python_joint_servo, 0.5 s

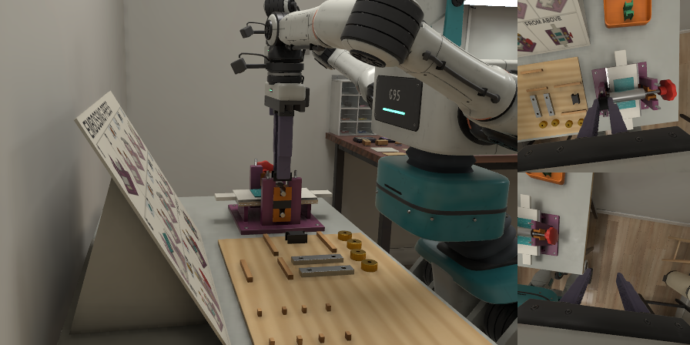R joints 152 70 -118 118 -57 108 -132, 313 -325 992, -1 0 -100, 1 -100 0, 60. L joints 114 19 -93 102 -67 90 -97, 380 28 915, 0 0 -100, 1 -100 0, 20. Torso joints 219. Base. Camera 602 976 1122, -18 -96 -21, -98 18 2
right.servo_j([2.659, 1.218, -2.060, 2.067, -0.994, 1.887, -2.299])
right.gripper.move(0.060)
left.servo_j([1.993, 0.332, -1.620, 1.786, -1.162, 1.574, -1.686])
left.gripper.move(0.020)
torso.move(0.219)
base.move(0.000, 0.000, 0.000)

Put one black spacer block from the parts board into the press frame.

left.servo_j([1.974, 0.335, -1.632, 1.801, -1.183, 1.555, -1.680])
left.gripper.move(0.000)
